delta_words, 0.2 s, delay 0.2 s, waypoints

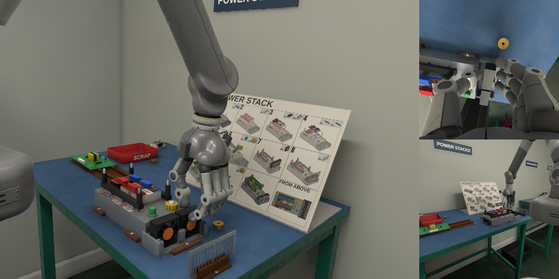R -15 318 693, -9 100 3, 77 8 -63, 31, tips 0 -29 176, 30 21 176, 0 26 178, -30 25 178. Base. Camera 391, 1 24 97, 100 -6 0

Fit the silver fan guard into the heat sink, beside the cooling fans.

R up 54 tipaway 0 close 1t500501500i500504501m500500500r500499500 B500500500
